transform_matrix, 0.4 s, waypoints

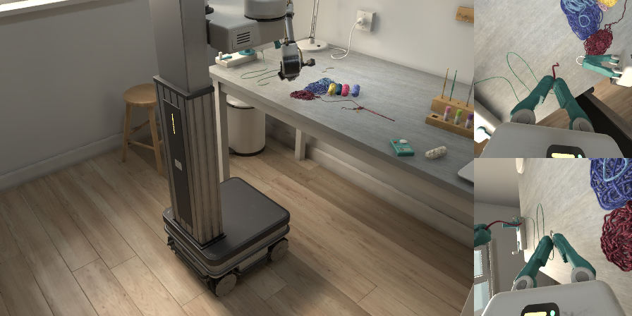R 316 -40 820, 59 63 -51, 12 -69 -72, 1. L 346 56 908, 22 -26 -94, -76 -65 0, 0. Camera -835 -1164 1456, 52 66 -54, 78 -63 -3
right matrix: 0.801 0.120 0.586 0.316 -0.359 -0.688 0.631 -0.040 0.479 -0.716 -0.508 0.820; gripper: 0.001
left matrix: 0.615 -0.757 0.223 0.346 -0.713 -0.654 -0.255 0.056 0.339 -0.002 -0.941 0.908; gripper: 0.000

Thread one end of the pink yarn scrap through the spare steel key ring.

right matrix: 0.784 -0.008 0.621 0.321 -0.548 -0.479 0.685 -0.044 0.292 -0.878 -0.380 0.820; gripper: 0.000
left matrix: 0.586 -0.782 0.211 0.338 -0.737 -0.623 -0.264 0.027 0.337 0.000 -0.941 0.906
